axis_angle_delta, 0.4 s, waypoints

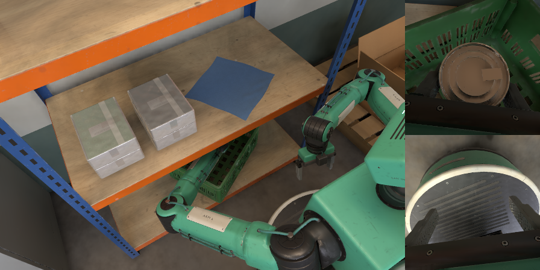R 283 -69 443, -25 -1 -97, -20 -98 7, 110. L 733 131 264, 68 -14 -72, -19 -98 1, 79. Camera 5 480 1412, 54 -23 -81, -49 -87 -7

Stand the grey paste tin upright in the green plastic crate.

right position: 0.0 0.0 0.0; rotation: 0.19 -0.96 -0.21 0.2
left position: 5.7 -3.5 -5.4; rotation: 0.00 0.24 0.97 12.3; gripper: 7.0
